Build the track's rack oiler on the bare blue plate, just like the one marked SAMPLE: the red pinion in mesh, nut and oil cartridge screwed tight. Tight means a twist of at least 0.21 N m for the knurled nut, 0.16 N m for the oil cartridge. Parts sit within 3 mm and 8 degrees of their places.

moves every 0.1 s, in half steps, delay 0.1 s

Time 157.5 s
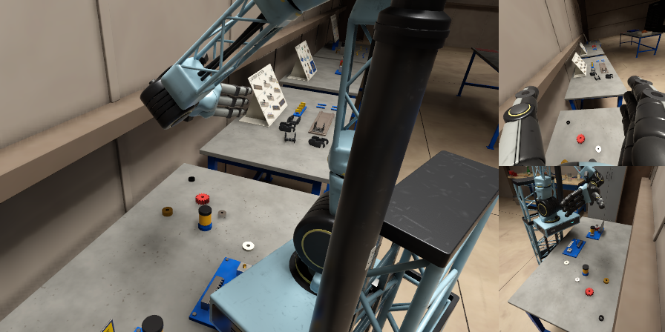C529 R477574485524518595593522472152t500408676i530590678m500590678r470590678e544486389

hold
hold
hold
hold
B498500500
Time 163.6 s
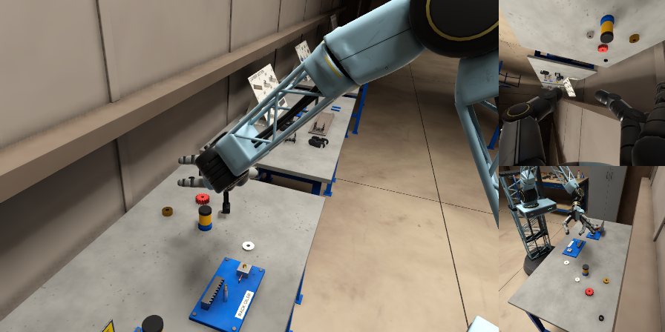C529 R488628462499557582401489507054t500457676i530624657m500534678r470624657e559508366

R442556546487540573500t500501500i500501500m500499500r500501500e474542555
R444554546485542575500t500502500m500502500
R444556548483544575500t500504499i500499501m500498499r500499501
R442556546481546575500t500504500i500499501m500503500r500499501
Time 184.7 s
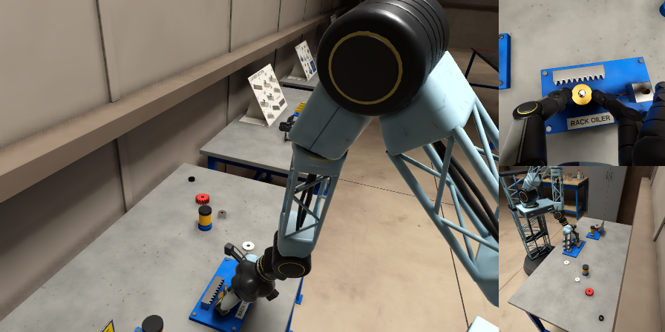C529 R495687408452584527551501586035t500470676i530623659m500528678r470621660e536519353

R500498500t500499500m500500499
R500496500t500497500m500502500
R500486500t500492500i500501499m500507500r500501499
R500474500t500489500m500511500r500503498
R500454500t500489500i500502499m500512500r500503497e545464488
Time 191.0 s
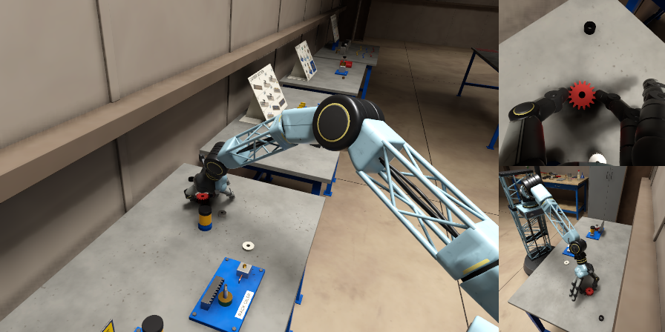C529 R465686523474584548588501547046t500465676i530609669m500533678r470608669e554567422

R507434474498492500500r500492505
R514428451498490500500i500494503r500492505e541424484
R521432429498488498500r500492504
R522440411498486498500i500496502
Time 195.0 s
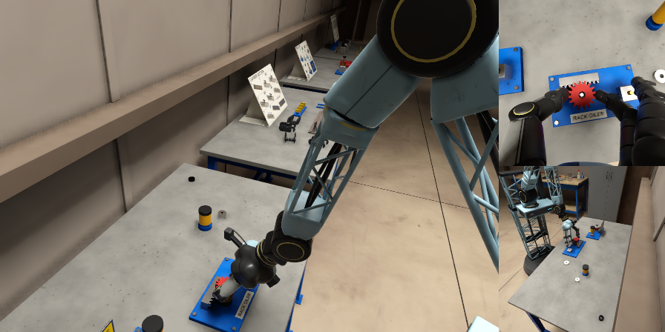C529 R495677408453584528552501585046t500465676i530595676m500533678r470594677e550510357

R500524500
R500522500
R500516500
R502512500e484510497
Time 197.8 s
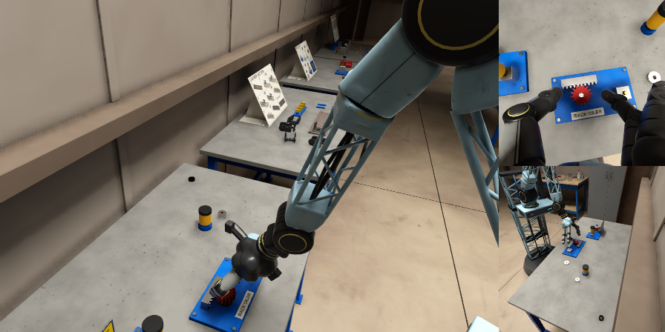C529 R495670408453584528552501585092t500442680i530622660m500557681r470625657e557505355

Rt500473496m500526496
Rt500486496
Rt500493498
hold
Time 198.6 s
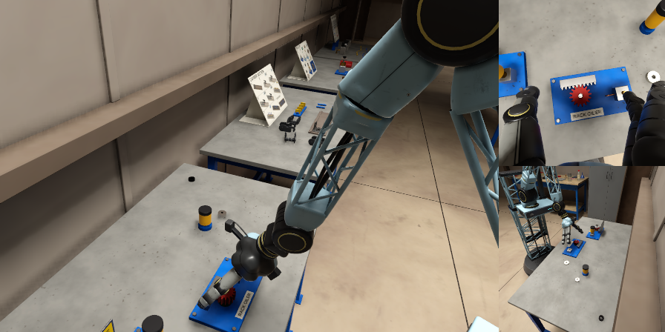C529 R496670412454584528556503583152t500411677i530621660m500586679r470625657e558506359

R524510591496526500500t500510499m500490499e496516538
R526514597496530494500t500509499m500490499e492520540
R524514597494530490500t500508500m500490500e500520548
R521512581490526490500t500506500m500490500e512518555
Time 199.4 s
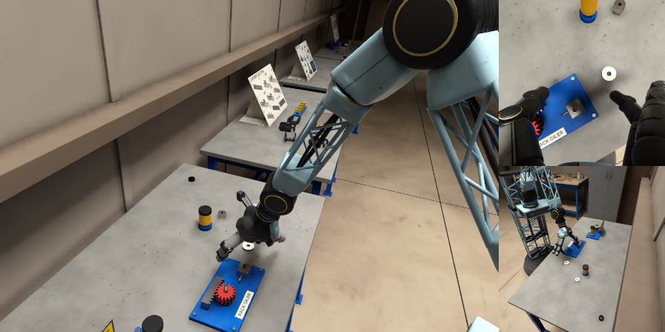C529 R504675445475592530581503558106t500431676i530621661m500560678r470625657e565514383

R514514555479516485500t500508500m500489500e525534569
R510518552475516485500t500509500m500488495e523544575
R510522554473516485500t500509500m500488490e519554577
R512526553475516485500t500510500m500489486e507558572
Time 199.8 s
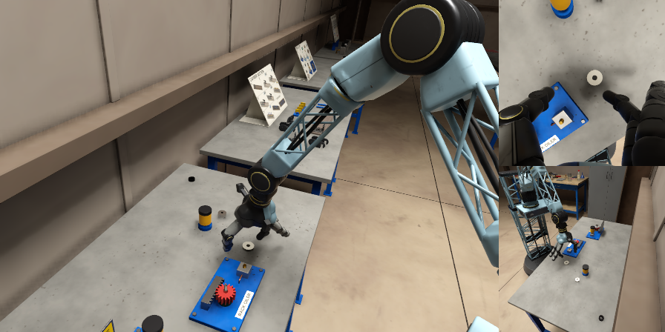C529 R507679456489598516588502547082t500440676i530621661m500544675r470625657e569523398

R508528540479514487500t500509500m500496492
R503526524482512489500t500509498m500497493
R501520514488508491500t500510492m500497495
R502512508496504496500t500511488
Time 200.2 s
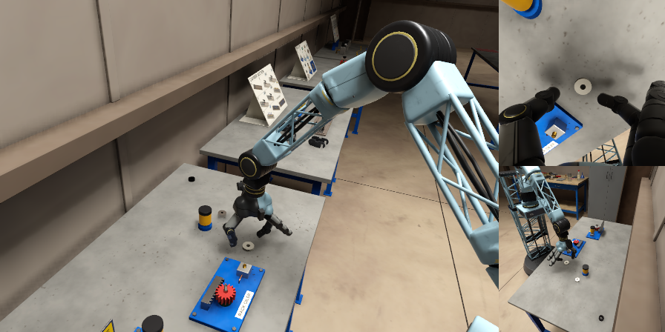C529 R509685464500600500593500538060t500452674i530621661m500535662r470625657e568533408

R502508502t500511484
R502502500500500500500t500508493m500498499
Rt500497502m500499500
R500500500t500498501m500500501
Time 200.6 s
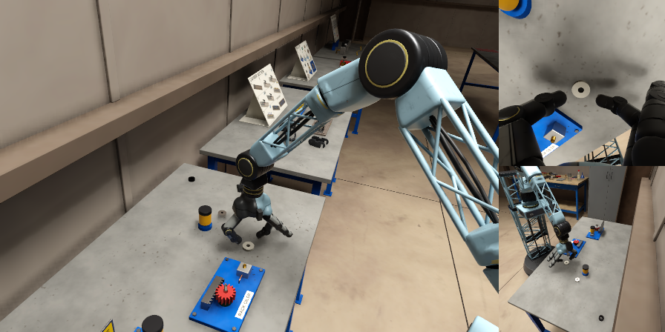C529 R509686464500600500593500537046t500464661i530621661m500533660r470625657e567534408

Rt500501496m500501500
Rt500503499i500503497m500496499r500499501
Rt500499501i500504496m500500499r500499500
R500504500t500501498i500505496m500501500r500500499
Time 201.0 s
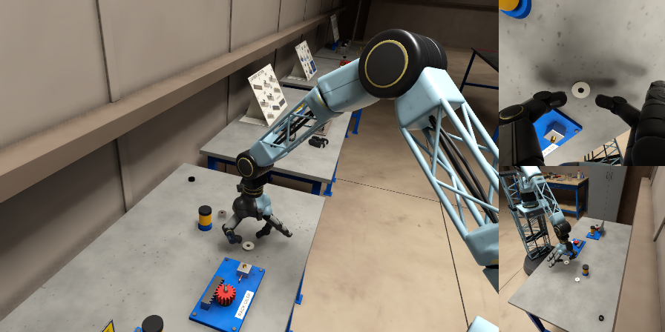C529 R509686464500600500593500537046t500463661i530620661m500531659r470624658e567534408

R500516498t500502497r500502498
R498528498r500503497
R498534498r500503497
R500530500r500505496
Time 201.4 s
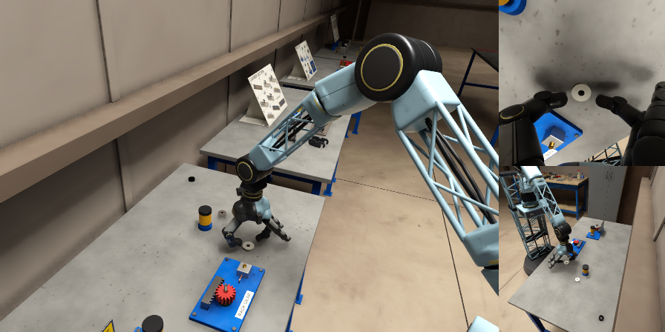C529 R509691464501600500593500537046t500464658i530625657m500533660r470620661e565537410

R500522500r500505496
R500516500
hold
hold
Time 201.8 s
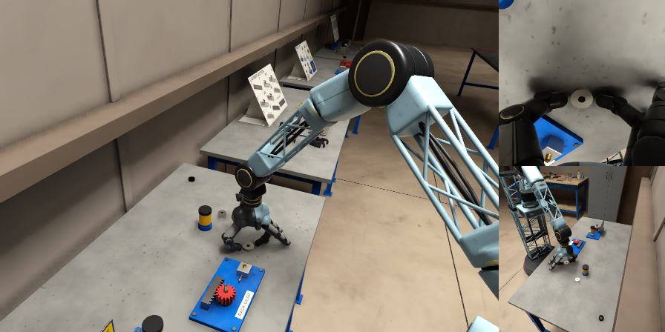C529 R509695464500600500593500537046t500465658i530625657m500533660r470625657e564539411

hold
Rm500498500
Rt500503500m500496500
hold
Rt500504500m500496500
Rt500506500m500496500
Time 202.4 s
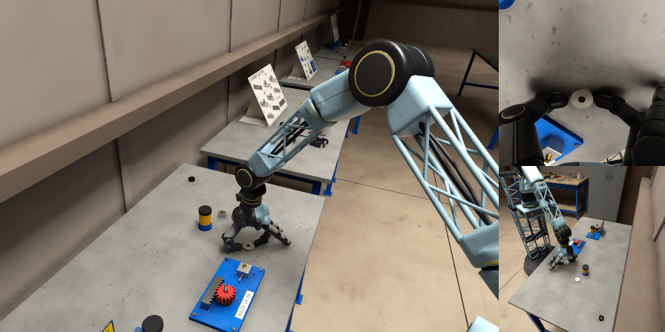C529 R509695464500600500593500537039t500467658i530625657m500529659r470625657e564539411

Rm500496500
Rm500496500
Rt500499500m500499500
Rt500500499i500497502m500497499r500498502
Rt500502499i500493506m500494498r500493506
Ri500493506
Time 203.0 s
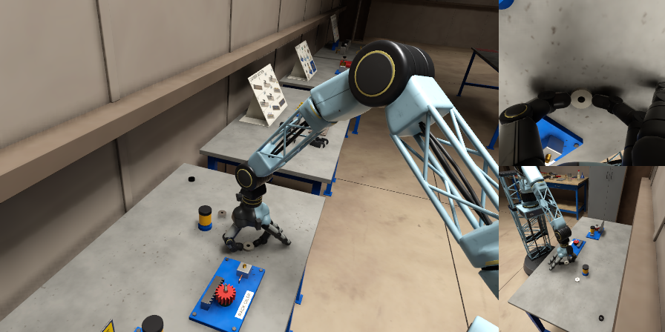C529 R509695464500600500593500537033t500470657i530623658m500526659r470624658e564539411

Rt500504499i500492506m500494498r500492506
Rt500505499i500492506m500494498r500492506
Ri500492506r500492506
R498500498i500492506r500492506
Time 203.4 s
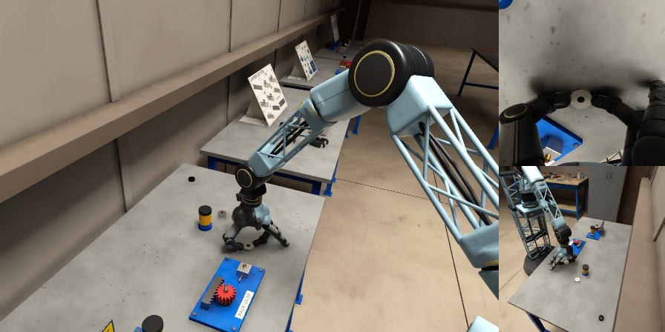C529 R509695464501600500593499537031t500470657i530617663m500525659r470617663e564539411

R498492498i500492505r500492506
R498480496i500492505r500492505
R497464484i500492505r500492505
R493452466i500492505r500492505e517462475
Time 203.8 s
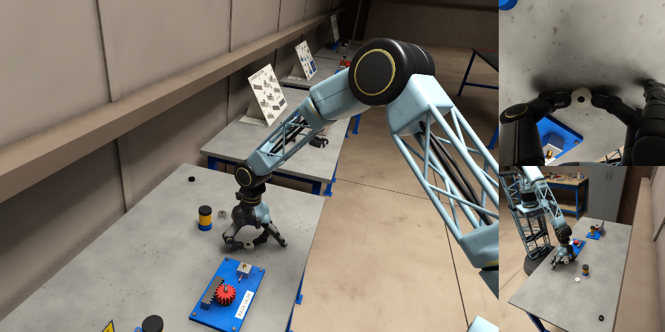C529 R509692463501600500593499537031t500471658i530609669m500525659r470608669e565536408

R487446441500502502500i500492505r500492505
R481450421i500492504
R478454407498502500500
R476460403i500496502r500499500
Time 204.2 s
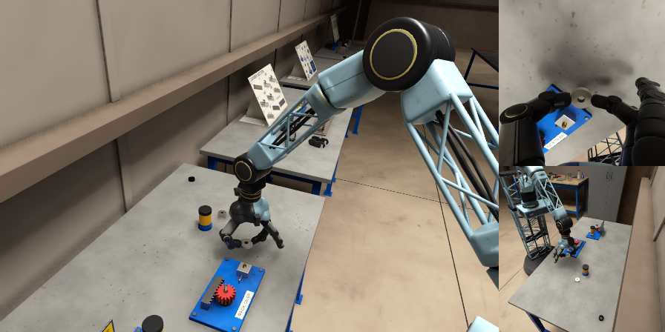C529 R505680446500600500593500536031t500471658i530598675m500525659r470600675e565525398

R476466403500502500500i500496502
R476470399e492462444
R476474397498502498500r500497501e494466448
R476478401e490472448
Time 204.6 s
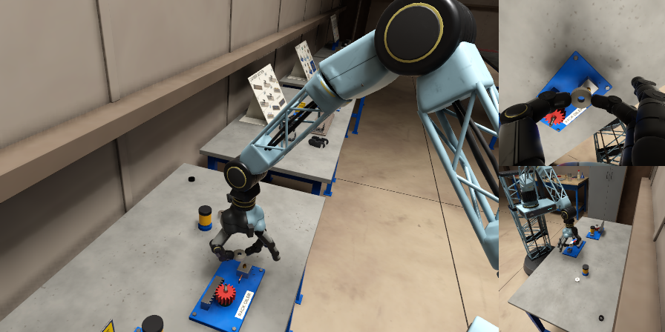C529 R501674427500600501594500535031t500471658i530595676m500525659r470599674e564516385

R478484407498502500500r500496501e488476451
R481492419e490482460
R489502441e487492475
R492508464e489500487
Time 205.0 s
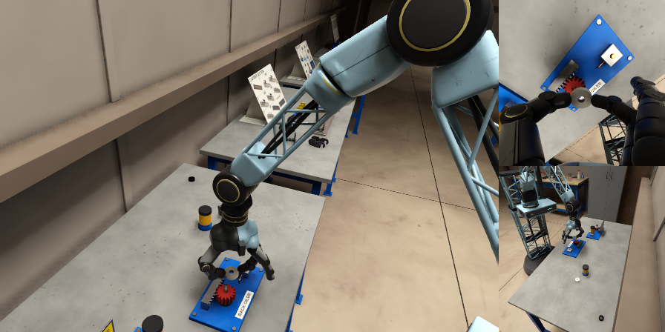C529 R496671409500600500594500533031t500471658i530594677m500525659r470595676e561512375

R495506482e494502496
R498502492e498502500
Re500500502
hold
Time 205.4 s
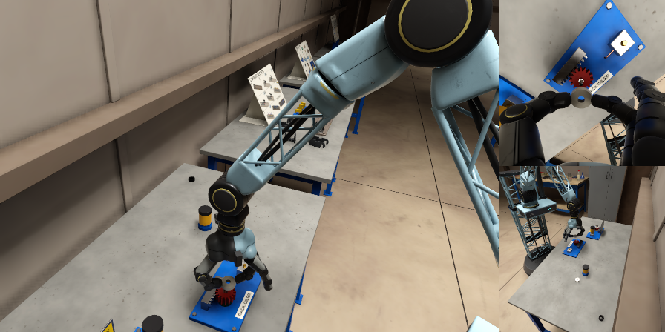C529 R496672405500600500594500533031t500471658i530594677m500525659r470595676e560512375

R500502500
hold
hold
hold
R498502508
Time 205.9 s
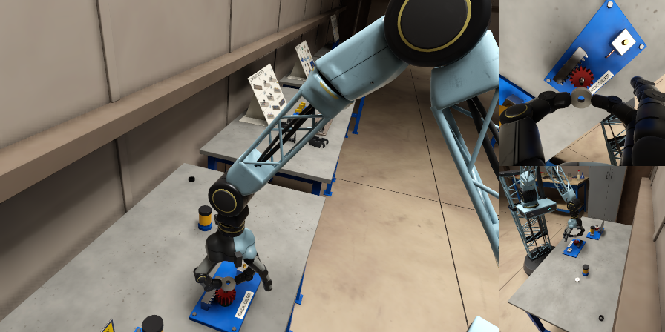C529 R495672405500600500594500533031t500471658i530594677m500525659r470595676e560512375

R495506514
R493510518
R495514516
R496518510
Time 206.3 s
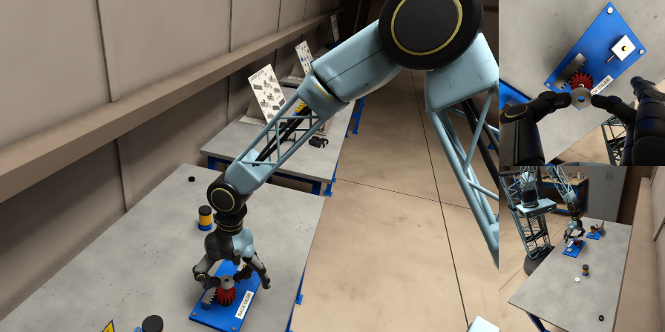C529 R494675408500600500594500533031t500471658i530594677m500525659r470595676e558514377

R498520506
R500522502
R500522500
R500522498
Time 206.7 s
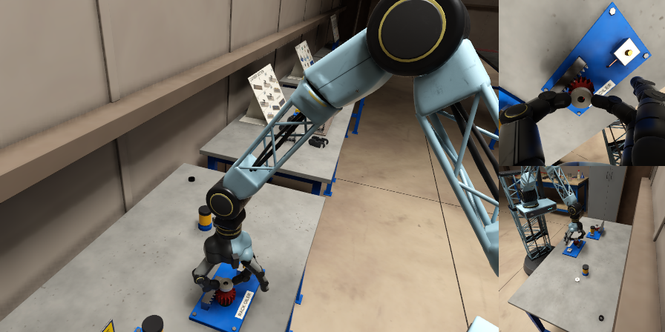C529 R494679409500600500594500533031t500471658i530594677m500525659r470595676e556517379

R500518500
R500514500
R500510500
R500506500
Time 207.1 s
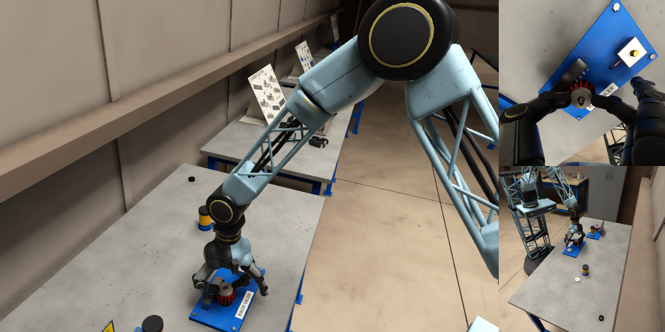C529 R494682409500600500594500533031t500471658i530594677m500525659r470595676e554519380

hold
hold
Rt500503499m500495499
R502498500t500501500m500498500
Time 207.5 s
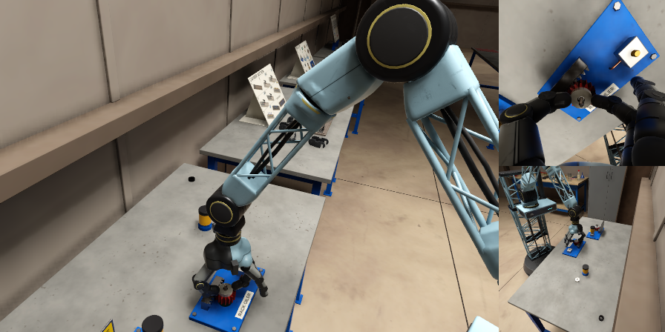C529 R494683409500600500594500533031t500471658i530594677m500525660r470595676e554519380

Rt500499500m500500499
R500498500m500500499
Rt500499500m500501500
Rt500499500m500501500
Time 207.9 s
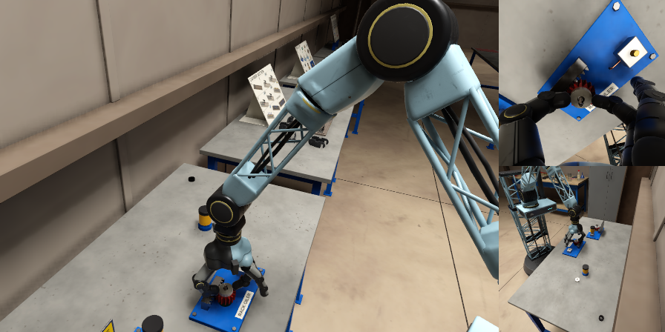C529 R494682409500600500594500533034t500469658i530594677m500527659r470595676e554518380

Rt500497500i500502499m500504500r500502499
R500496500t500493500i500511494m500507500r500511495
R500480500t500494500i500517491r500516491e514490497
R500462500t500496500i500517490r500520488e522480491
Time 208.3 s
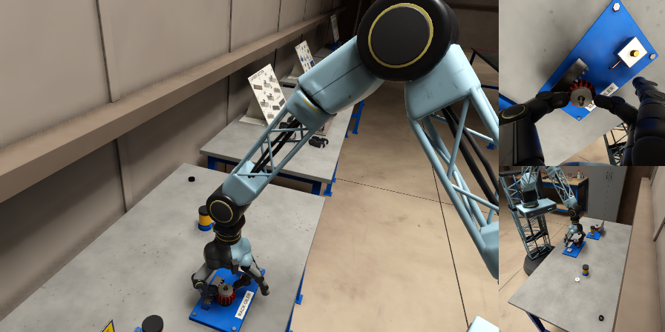C529 R494681409500600500594500533045t500465658i530604672m500532660r470604671e555518380

R502450500i500516489m500502500r500518488e527474483
R500450500i500513490r500513491e525476483
R500470500i500510492r500507494e516486491
R500490500i500506495r500503497e504496498
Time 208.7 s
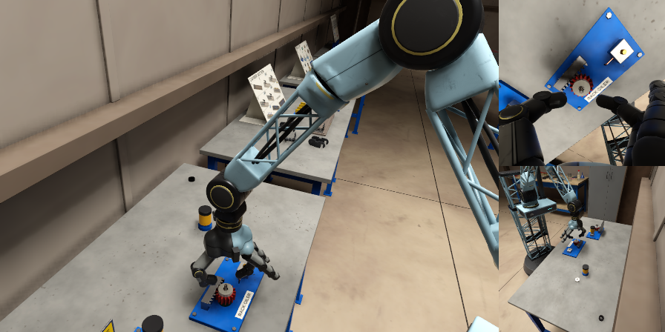C529 R494671409500600500594500533048t500463658i530622659m500534660r470622659e560513376

Rr500502498e500502502
Rr500503497
Rm500501501r500505496
Rt500494507m500507507
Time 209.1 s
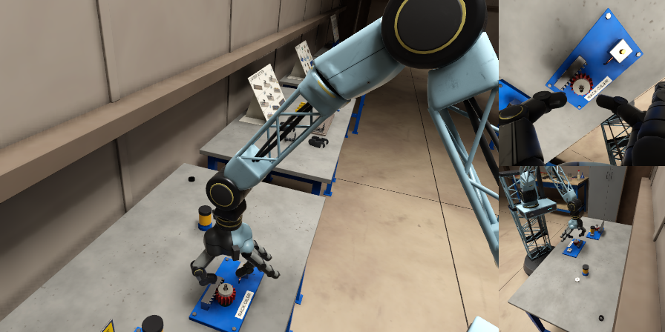C529 R494671409500600500594500533048t500463658i530624658m500534660r470621660e560513377

Rt500477518m500524517
Rt500457519m500542518r500501499
Rt500458512m500545510
Rt500466501
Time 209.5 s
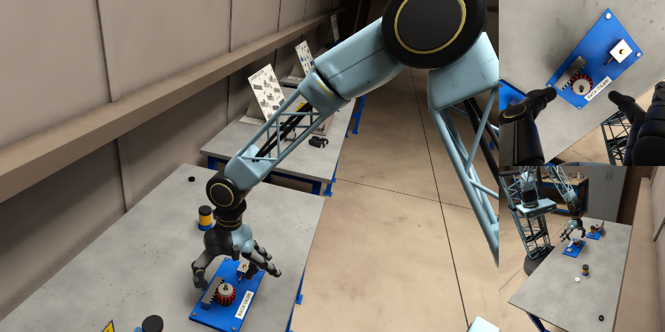C529 R494671409500600500594500533128t500425679i530624657m500577680r470625657e560513377

Rt500482497m500514498
Rm500504499
hold
R500496500500498500500t500500499m500499500
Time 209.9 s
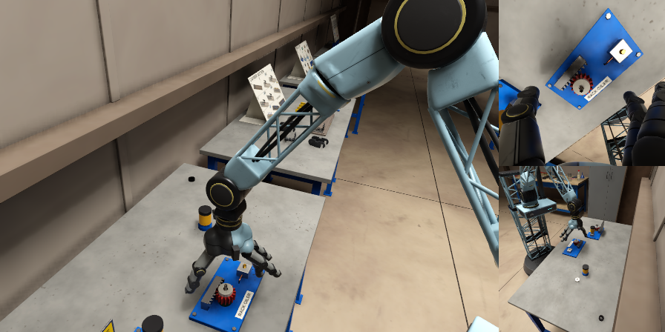C529 R494671409500600500594500533152t500408676i530624657m500590678r470625657e560513377

R502484500502482502500t500504500m500495500
R504466502506462504500t500508500m500492500
R514450505510444508500t500510500m500490500
R524442511514430511500t500510500m500490500
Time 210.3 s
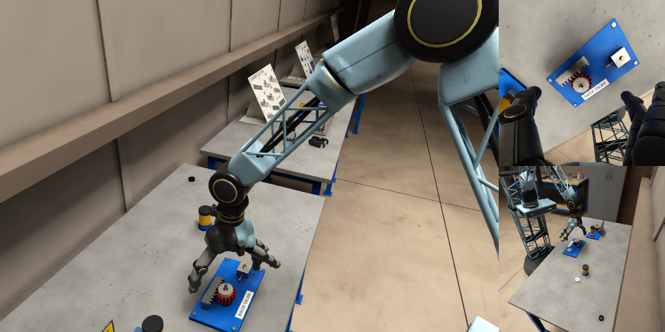C529 R496663409495600504578501562139t500418676i530624657m500580679r470625657e567509375

R535446520520424511500t500509499m500490499e581460483
R545456528524422511500t500507499m500490499
R550472538528420507500t500506500m500490500
R550488552532418503500t500506500m500490500
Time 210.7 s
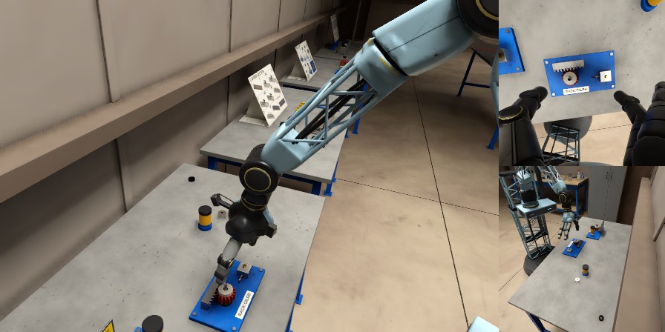C529 R504655416483597515536492593120t500425676i530624657m500568678r470625657e583501371

R537504564536418498500t500507500m500489500
R523516571538418494500t500508500m500489500
R507522572538418490500t500509500m500489500
R497522574539420486500t500509500m500489500e465516517
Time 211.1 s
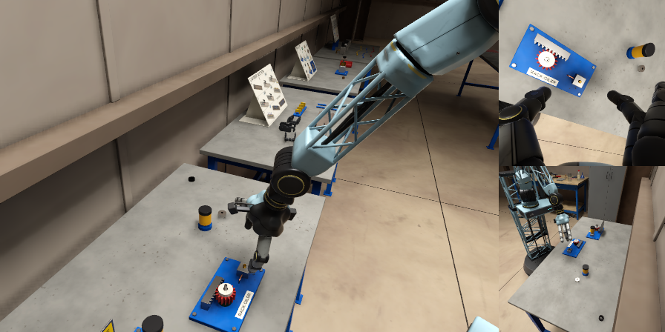C529 R509658430473592527474466590098t500433676i530624657m500555678r470625657e586501374

R489522576539420480500t500509500m500488500e455520516
R483524575537420476500t500509500m500488500e451526520
R481522573533426473500t500509500m500488500e470530535
R481518567529434473500t500509500m500489500e498532556
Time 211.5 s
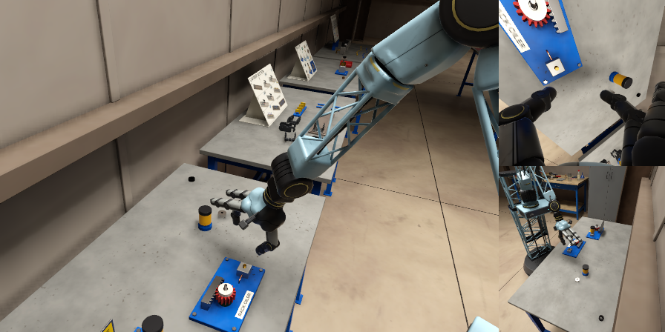C529 R505663446470589534424456548074t500443676i530624657m500541678r470625657e579507381

R483514561523440475500t500509500m500489500e517534567
R484510551517450477500t500510500m500495500e527534565
R482510543513456479500t500511500m500495500e531536563
R486510541511458480500t500512500e529536559
